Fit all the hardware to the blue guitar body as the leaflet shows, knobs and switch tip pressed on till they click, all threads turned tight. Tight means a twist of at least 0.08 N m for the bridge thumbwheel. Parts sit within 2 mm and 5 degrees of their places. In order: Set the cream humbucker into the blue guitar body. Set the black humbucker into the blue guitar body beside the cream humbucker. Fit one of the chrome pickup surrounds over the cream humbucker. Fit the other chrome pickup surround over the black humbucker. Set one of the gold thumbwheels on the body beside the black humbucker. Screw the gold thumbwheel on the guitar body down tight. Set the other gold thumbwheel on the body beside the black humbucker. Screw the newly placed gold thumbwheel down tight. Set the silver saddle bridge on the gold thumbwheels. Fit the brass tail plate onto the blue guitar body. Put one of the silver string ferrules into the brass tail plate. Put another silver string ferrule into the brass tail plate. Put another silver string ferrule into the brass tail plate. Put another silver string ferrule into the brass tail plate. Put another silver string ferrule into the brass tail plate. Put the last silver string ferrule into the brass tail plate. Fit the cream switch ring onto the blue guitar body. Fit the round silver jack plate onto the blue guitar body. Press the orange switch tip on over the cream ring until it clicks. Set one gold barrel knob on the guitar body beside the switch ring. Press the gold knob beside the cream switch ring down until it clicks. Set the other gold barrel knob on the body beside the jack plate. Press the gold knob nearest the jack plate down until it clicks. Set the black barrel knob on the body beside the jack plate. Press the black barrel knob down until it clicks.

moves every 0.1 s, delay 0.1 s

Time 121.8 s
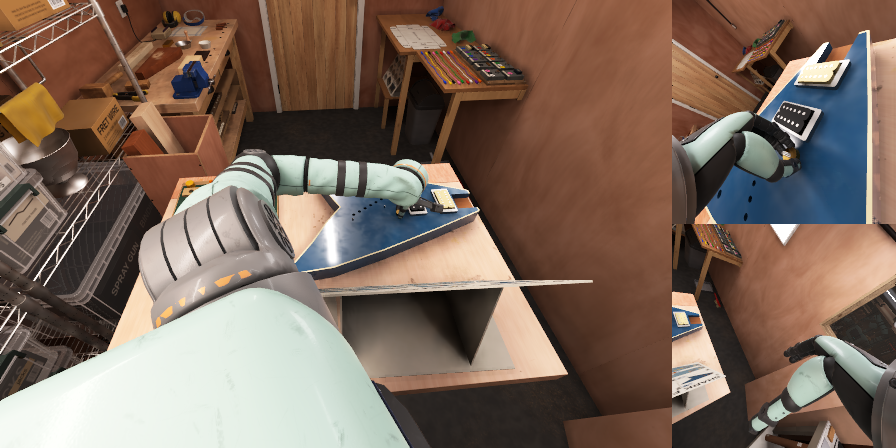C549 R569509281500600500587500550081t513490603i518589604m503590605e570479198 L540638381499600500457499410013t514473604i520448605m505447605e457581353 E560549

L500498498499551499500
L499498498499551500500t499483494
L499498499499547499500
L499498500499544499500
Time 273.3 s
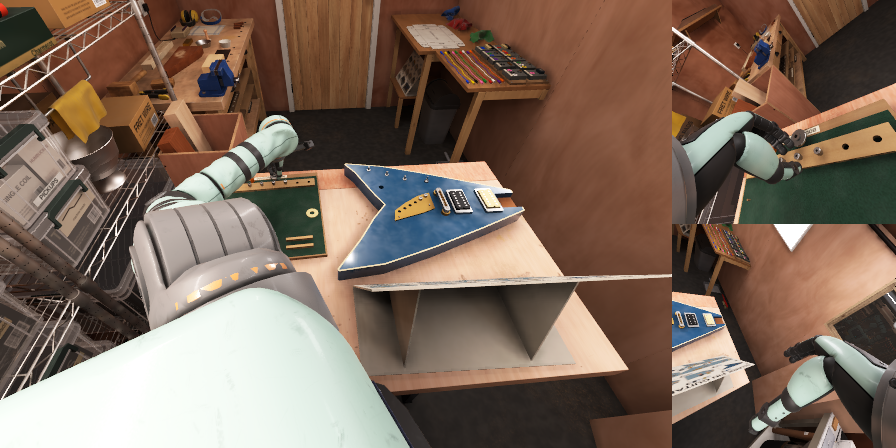C549 R569509281500600500587500550081t513490603i518589604m503590605e570479198 L454635416500600499557500418019t512477604i520445605m505445605e428591332 E560549

L512510507501501500500
L513511507
L510510505
L505509502
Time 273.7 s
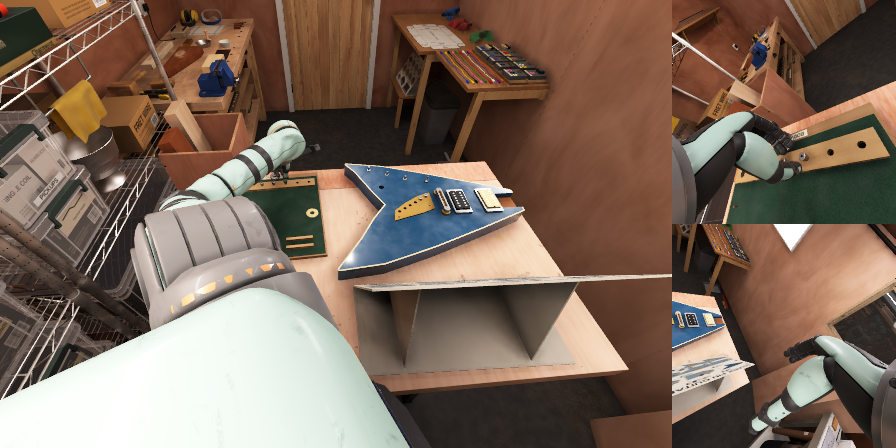C549 R569509281500600500587500550081t513490603i518589604m503590605e570479198 L458640419500600500557500418019t512477604i520445605m505445605e433593334 E560549

L501508500
L500506499
L499503498
hold
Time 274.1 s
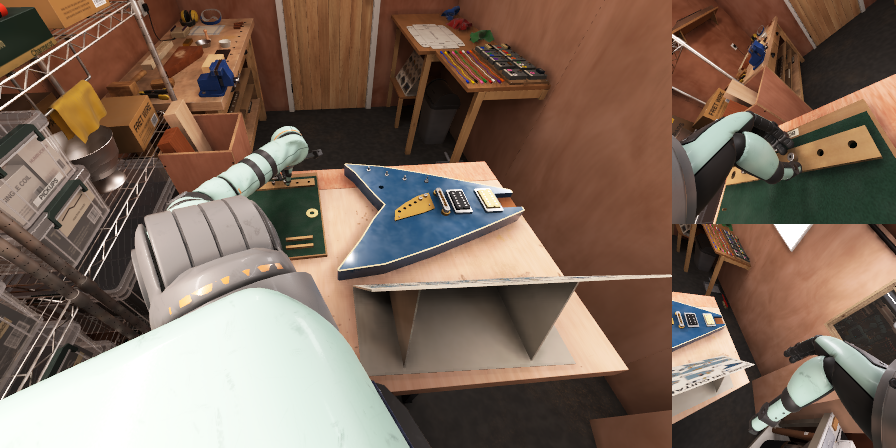C549 R569509281500600500587500550081t513490603i518589604m503590605e570479198 L458644419500600500557500418019t512477604i520445605m505445605e435594334 E560549

L500499499
hold
hold
hold
L500498498
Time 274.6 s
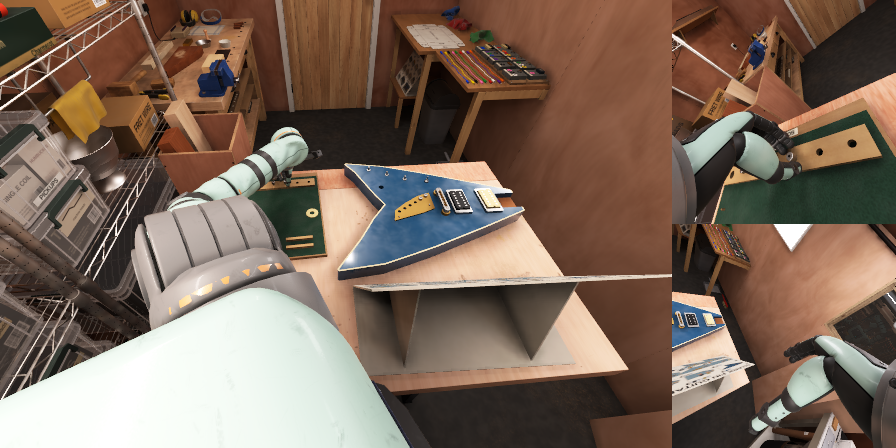C549 R569509281500600500587500550081t513490603i518589604m503590605e570479198 L458644419500600500557500418019t512477604i520445605m505445605e435594334 E560549

Lt500495500i500505500m500505500
hold
Lt500495500i500505500m500505500
Lt500495500i500505500m500505500
Lt500495500i500505500m500505500
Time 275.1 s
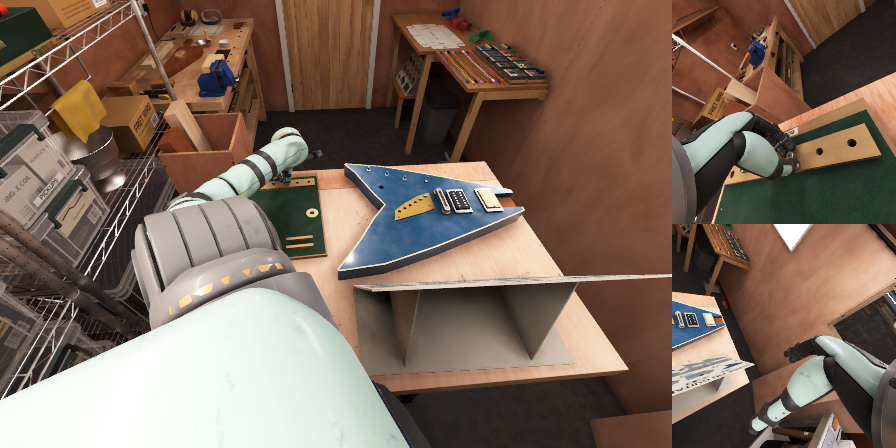C549 R569509281500600500587500550081t513490603i518589604m503590605e570479198 L458644419500600500557500418008t512471605i520451606m505450606e435594334 E560549

Lt500495500i500506500m500505500
Lt500499500i500503500m500502500
Lt501495498i500502498m500502498
Lt501490496i499503498m500504497
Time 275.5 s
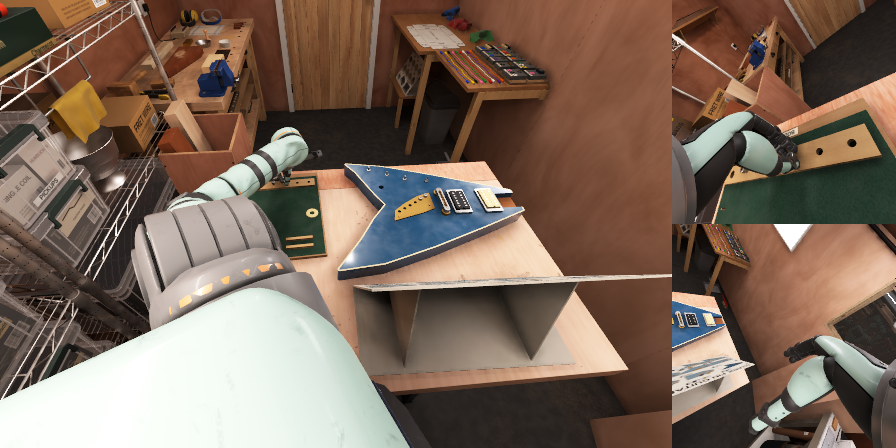C549 R569509281500600500587500550081t513490603i518589604m503590605e570479198 L458644419500600500557500418005t512471605i520454606m505453606e435594334 E560549

Lt502487495i499504497
Lt501489496i499505498
Li499506498m500505498
L500496499t501491497
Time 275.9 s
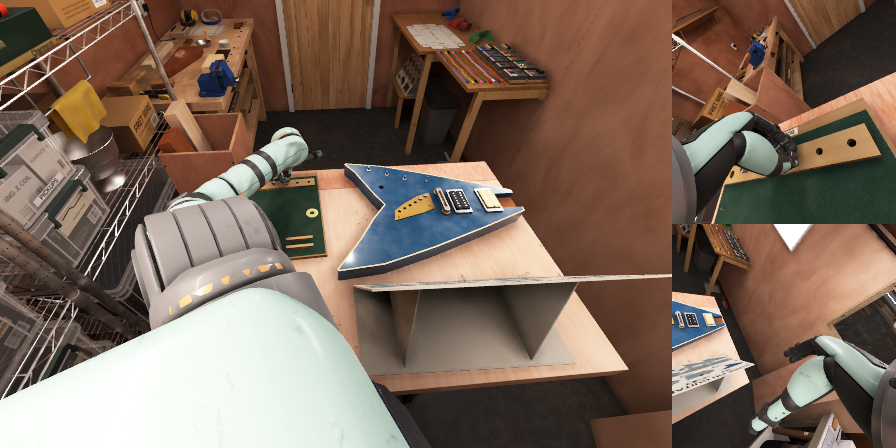C549 R569509281500600500587500550081t513490603i518589604m503590605e570479198 L458644419500600500557500418003t513468604i521453605m505453605e435594334 E560549

L500494499
L500491499
L500488499
L500481498
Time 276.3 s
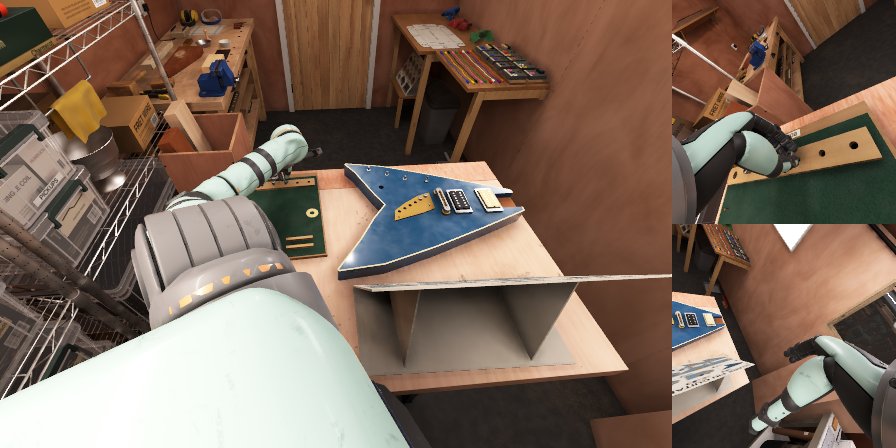C549 R569509281500600500587500550081t513490603i518589604m503590605e570479198 L459641419500600500557500418002t513468604i521454605m506453605e434594335 E560549

L501471498
L507466497
L518468493e503493508
L531475489
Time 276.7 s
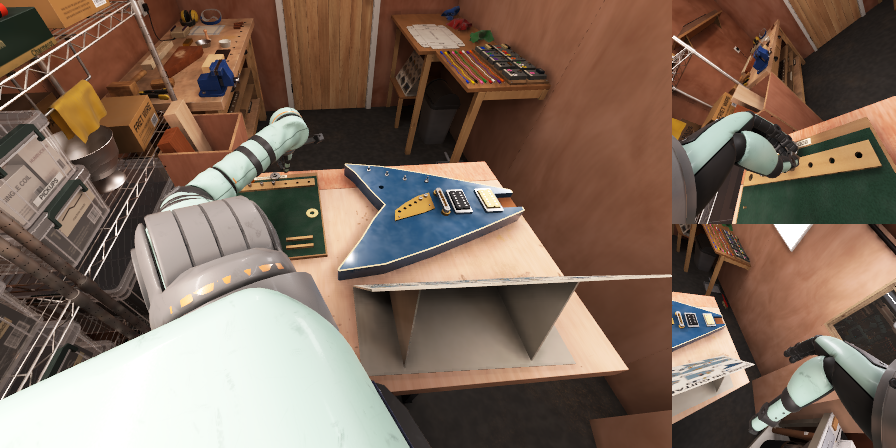C549 R569508281500600500587500550081t513490603i518589604m503590605e570479198 L462628418500600500557500418002t513468604i521454605m506453605e434591336 E560549

L542486487
L548494485
L551497484
L551498484
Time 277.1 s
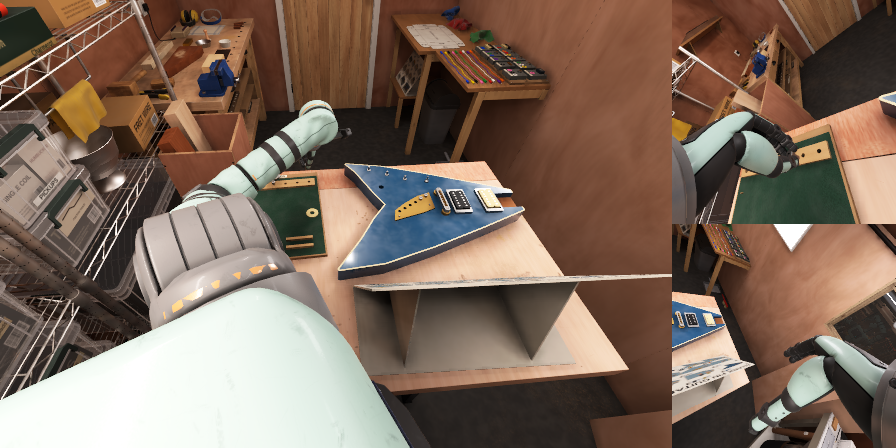C549 R569508281500600500587500550081t513490603i518589604m503590605e570479198 L482625412500600501557501418002t513468604i521454605m506453605e444595340 E560549

L550497483
L550497483
L550498484e540510503
L550498484e541508502
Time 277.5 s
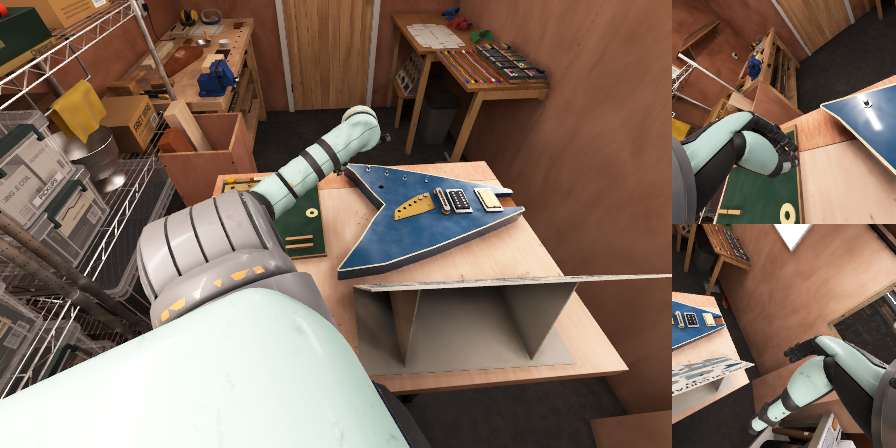C549 R569508281500600500587500550081t513490603i518589604m503590605e569479198 L505625406500600500557500418002t513468604i521454605m506453605e461601341 E560549

L549498483e542507499
L549499483e543505497
L549500483e543502496
L549500483e542500496
